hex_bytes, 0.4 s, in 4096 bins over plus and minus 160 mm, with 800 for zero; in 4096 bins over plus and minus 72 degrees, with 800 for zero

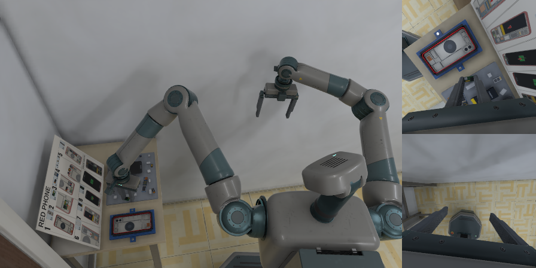R 371 936 933, 0 100 0, 100 0 -2, 128. L -274 1169 617, -1 100 0, -97 -1 23, 29. Base. Camera 1225, 3 76 65, 100 -4 0

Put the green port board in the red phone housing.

80080080080080080000097D6488038017FE3E7D1C800800800
